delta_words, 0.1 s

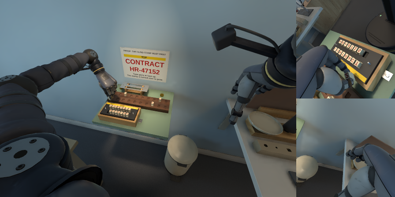R 227 223 217, 0 100 0, 52 0 85, 96, tips 15 -12 123, 21 106 124, 4 106 125, -13 107 122, -28 104 102. L -217 452 496, 1 100 1, -75 0 66, 2, tips 15 -34 125, 16 -59 126, 6 -44 67, -10 -41 60, -21 -40 54. Camera 1351, 0 69 73, 100 0 0

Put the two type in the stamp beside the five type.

R right 0 L down 1 near 22 tipnear 1 cw 21 close 2t500492498i501508498m500500501r500500500l500501501
